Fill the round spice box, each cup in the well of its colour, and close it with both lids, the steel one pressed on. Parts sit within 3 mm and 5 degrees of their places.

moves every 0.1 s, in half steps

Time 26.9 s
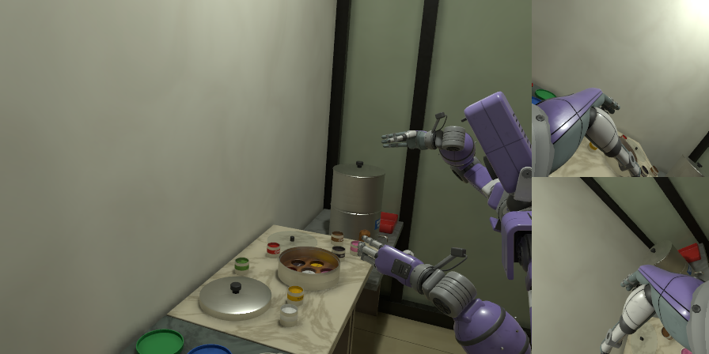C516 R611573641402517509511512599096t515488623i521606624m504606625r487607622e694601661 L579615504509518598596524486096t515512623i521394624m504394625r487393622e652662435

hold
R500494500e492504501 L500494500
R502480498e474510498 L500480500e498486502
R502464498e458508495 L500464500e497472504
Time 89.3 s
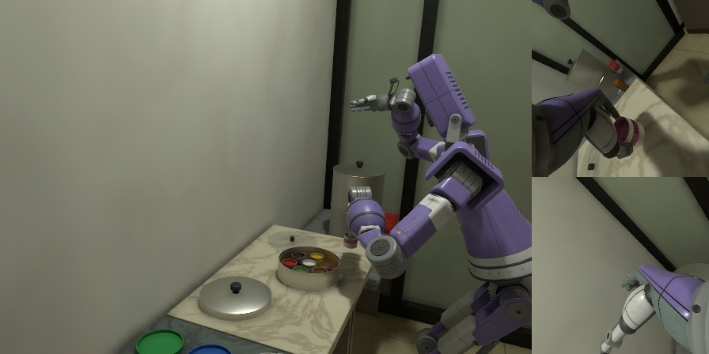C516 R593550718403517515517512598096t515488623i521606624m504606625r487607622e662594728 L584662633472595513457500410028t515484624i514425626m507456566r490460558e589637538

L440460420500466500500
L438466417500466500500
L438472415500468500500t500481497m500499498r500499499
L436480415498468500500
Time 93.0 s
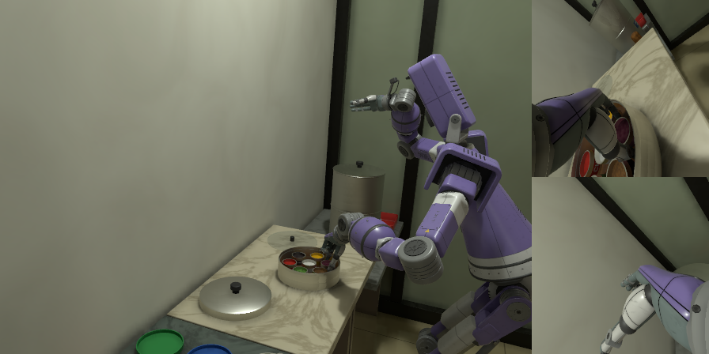C516 R593550718403517515517512598096t515488623i521606624m504606625r487607622e662594728 L560674601470595501501501400036t515489624i515418626m507457572r490460564e603625509

L494446515m500500502
L486444540500502500500
L475456567500502502500
L468474586500502502500
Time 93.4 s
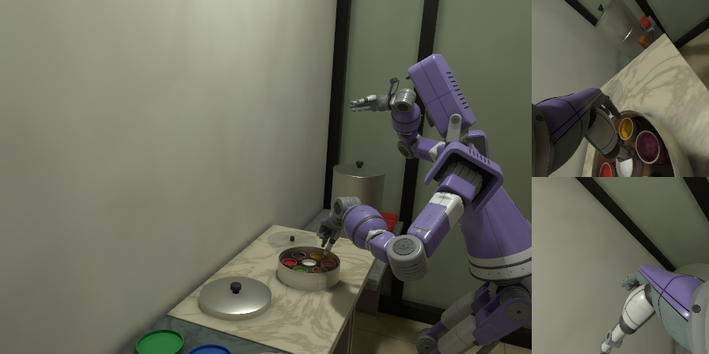C516 R593550718403517515517512598096t515488623i521606624m504606625r487607622e662594728 L557664608469595501500501400036t515489624i515418626m507457574r490460566e597627516

L467488594500504502500
L466494598499504504500
L467500596499504504500
L464502598499504504500
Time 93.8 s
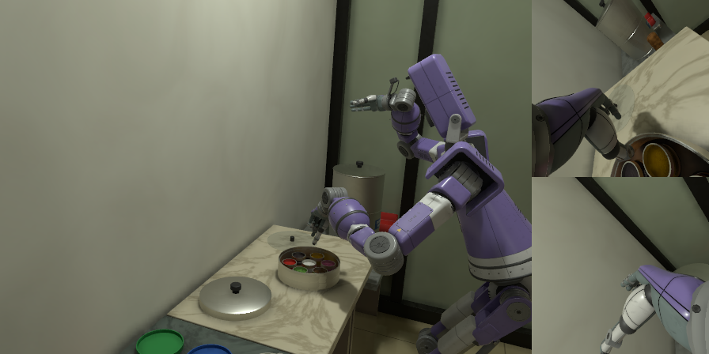C516 R593550718403517515517512598096t515488623i521606624m504606625r487607622e662594728 L549662631468595501497500400036t515489624i515418626m507457574r490460566e587634537

L465506596
L465508596501502504500
L467510596501504504500
L467512596501504504500
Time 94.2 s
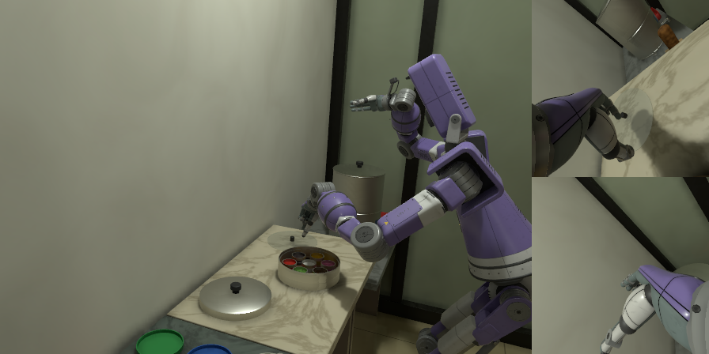C516 R593550718403517515517512598096t515488623i521606624m504606625r487607622e662594728 L542664651466594502494500400036t515489624i515418626m507457574r490460566e582635558

L465518594501502504500
L465522592499502504500
L472524579499502504500
L478528561501502504500
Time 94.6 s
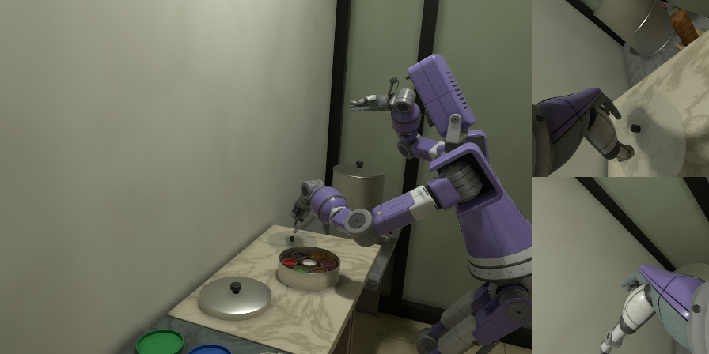C516 R593550718403517515517512598096t515488623i521606624m504606625r487607622e662594728 L535668669464593502493499400036t515489624i515418626m507457574r490460566e581632578

L484528540
L491516517
hold
hold
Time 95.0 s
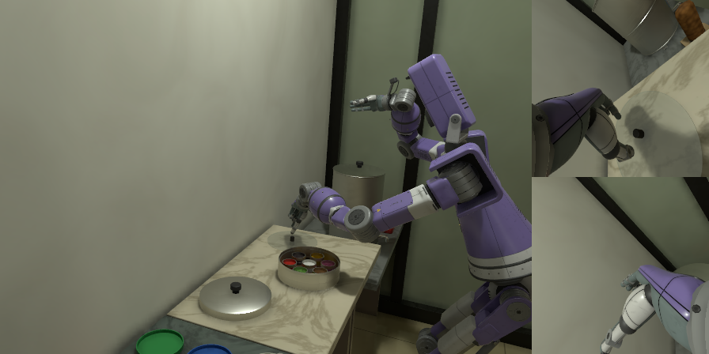C516 R593550718403517515517512598096t515488623i521606624m504606625r487607622e662594728 L534671673463593502492499400036t515489624i515418626m507457574r490460566e582631583

hold
hold
L500516500t500497500i500503500
L498532500t500492500i500508500
L500540500500502500500t500499500i500502500
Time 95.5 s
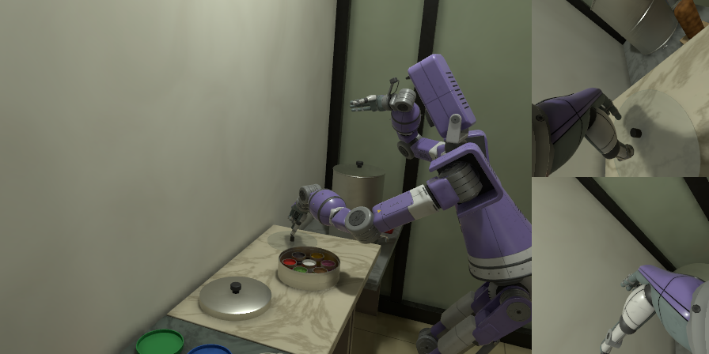C516 R593550718403517515517512598096t515488623i521606624m504606625r487607622e662594728 L534674673463593502493500400032t515486624i515421626m507457574r490460566e583632583

L500538500t500494499i500506499m500500499r500500499
L500532500t500499500i500503500m499500500r500500501
L500526500t500496500i500505500r500500501
Lt500497500i500504500m500500501r500500501
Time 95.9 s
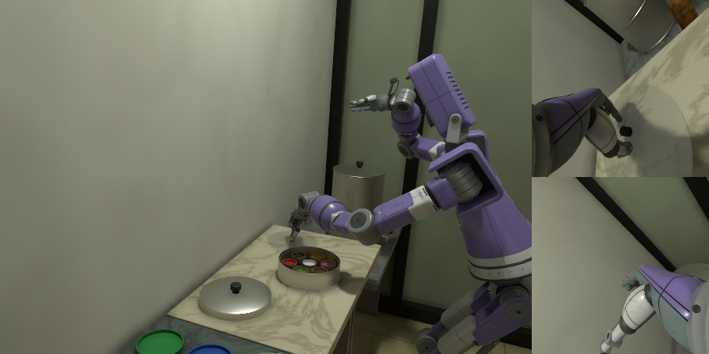C516 R593550718403517515517512598096t515488623i521606624m504606625r487607622e662594728 L533681673463593503492500400026t515482624i515426626m506457574r490460566e584634584

L500506500t500496500
Lt500496500
Lt500496499i500505499m500500499r500500499
Lt500499500i500501500m499500500
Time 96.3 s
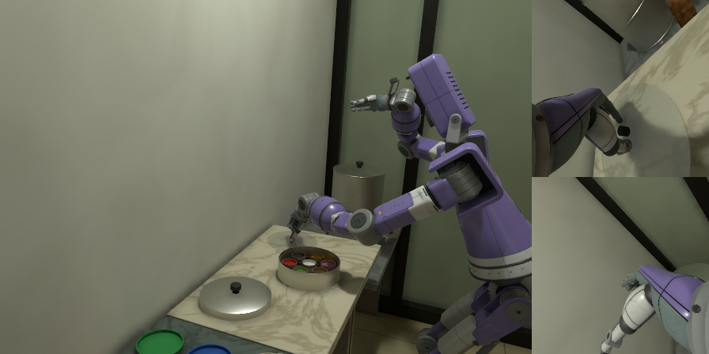C516 R593550718403517515517512598096t515488623i521606624m504606625r487607622e662594728 L534682673463593503492500400018t515477624i516431625m506457574r490460566e584634584

Lt500496500i500504500m499500500
Lm500500501
Li500504500
Lt500496500i500504500
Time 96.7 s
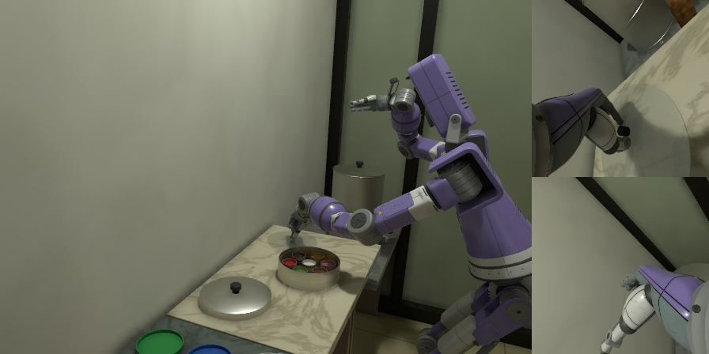C516 R593550718403517515517512598096t515488623i521606624m504606625r487607622e662594728 L534682673463593503492500400014t515474624i516434625m506457575r490460566e584634584

Lt500496500i500504500
Li500504500
Lt500496500i500504500
Li500504500
